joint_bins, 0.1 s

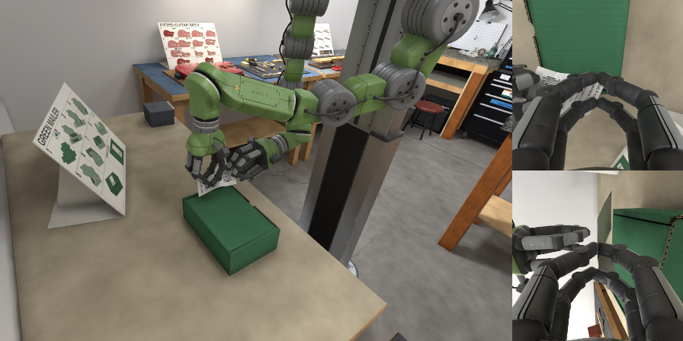R joints -53 -23 5 108 92 64 61, 458 -18 153, 96 0 -27, -27 0 -96, 0, tips 19 -4 145, 18 5 145, -18 -1 143, -18 -8 148. L joints -25 14 48 42 47 -130 -108, 544 -19 158, 0 0 -100, 100 0 0, 0, tips 19 6 146, 18 -7 146, -18 -7 146, -18 6 146. Torso joints 800. Base. Camera 849 525 611, -55 -63 -56, -79 61 9

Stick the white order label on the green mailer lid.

128 128 128 128 128 128 128 0 128 128 128 128 128 128 128 128 128 128 128 128 128 128 128 128 128 128 128 0 128 128 128 128 128 128 128 128 128 128 128 128 128 132 138 129
